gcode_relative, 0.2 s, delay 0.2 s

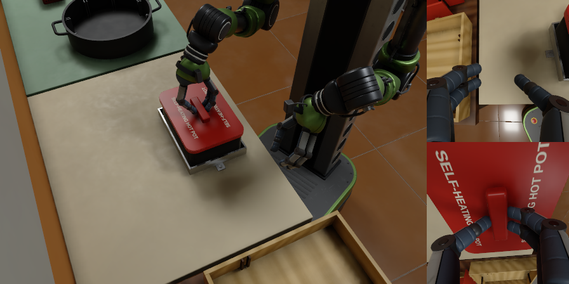R 435 -130 116, 8 24 -97, -93 37 2, 19, tips 0 -17 143, 12 20 145, -12 19 146. L 450 155 172, 63 -10 -77, -47 -84 -27, 47, tips 0 32 145, 12 -31 146, -12 -31 147. Base. Camera 983 417 947, -46 -41 -79, -67 74 0

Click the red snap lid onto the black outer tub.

T1 G91 G1 X-0.3 Y0.3 Z-1.0 A-0.2 B-0.2 C0.0 S4.4
T1 M100 (thumb) 0.0 3.0 -2.0
T1 M100 (index) 0.0 -3.1 -1.6
T1 M100 (middle) 0.0 -1.1 -1.1
T2 G91 G1 X0.0 Y0.0 Z0.0 A0.0 B0.0 C0.0 S46.2
